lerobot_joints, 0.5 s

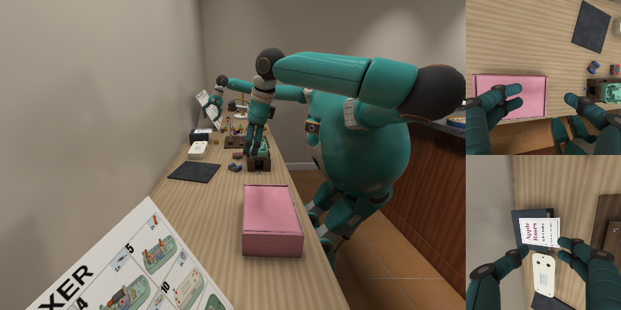R joints 83 69 -39 74 -107 86 18, 664 -390 163, 37 1 -93, -93 -5 -37, 43, tips 0 -31 145, 12 30 146, -12 30 147. L joints 103 106 -63 115 -65 81 -54, 441 333 249, 21 -22 -95, -4 -98 21, 60, tips 0 39 137, 12 -39 139, -12 -38 139. Torso joints 418. Base. Camera 462 924 479, 5 -91 -40, -100 -4 -3
{"right_j1.pos": 83.5, "right_j2.pos": 69.0, "right_j3.pos": -38.6, "right_j4.pos": 73.9, "right_j5.pos": -106.8, "right_j6.pos": 85.7, "right_j7.pos": 17.5, "right_grip.pos": 34, "right_thumb_x.pos": 0.0, "right_thumb_y.pos": -31.0, "right_thumb_z.pos": 145.2, "right_index_x.pos": 11.5, "right_index_y.pos": 29.5, "right_index_z.pos": 146.5, "right_middle_x.pos": -11.5, "right_middle_y.pos": 29.5, "right_middle_z.pos": 146.5, "left_j1.pos": 103.1, "left_j2.pos": 106.5, "left_j3.pos": -62.5, "left_j4.pos": 115.5, "left_j5.pos": -65.3, "left_j6.pos": 81.1, "left_j7.pos": -54.0, "left_grip.pos": 48, "left_thumb_x.pos": 0.0, "left_thumb_y.pos": 39.1, "left_thumb_z.pos": 137.4, "left_index_x.pos": 11.5, "left_index_y.pos": -38.5, "left_index_z.pos": 139.1, "left_middle_x.pos": -11.5, "left_middle_y.pos": -37.8, "left_middle_z.pos": 138.7, "t1.pos": 418.1, "forward.pos": 0.0, "left.pos": 0.0, "turn_left.pos": 0.0}

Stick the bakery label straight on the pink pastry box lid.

{"right_j1.pos": 81.2, "right_j2.pos": 68.1, "right_j3.pos": -39.1, "right_j4.pos": 73.5, "right_j5.pos": -107.5, "right_j6.pos": 82.7, "right_j7.pos": 17.1, "right_grip.pos": 35, "right_thumb_x.pos": 0.0, "right_thumb_y.pos": -30.8, "right_thumb_z.pos": 145.2, "right_index_x.pos": 11.5, "right_index_y.pos": 29.8, "right_index_z.pos": 146.7, "right_middle_x.pos": -11.5, "right_middle_y.pos": 29.8, "right_middle_z.pos": 146.8, "left_j1.pos": 103.1, "left_j2.pos": 106.4, "left_j3.pos": -62.5, "left_j4.pos": 115.4, "left_j5.pos": -65.3, "left_j6.pos": 81.2, "left_j7.pos": -54.0, "left_grip.pos": 48, "left_thumb_x.pos": 0.0, "left_thumb_y.pos": 39.1, "left_thumb_z.pos": 137.3, "left_index_x.pos": 11.5, "left_index_y.pos": -38.4, "left_index_z.pos": 139.2, "left_middle_x.pos": -11.5, "left_middle_y.pos": -37.5, "left_middle_z.pos": 138.3, "t1.pos": 418.1, "forward.pos": 0.0, "left.pos": 0.1, "turn_left.pos": 0.0}
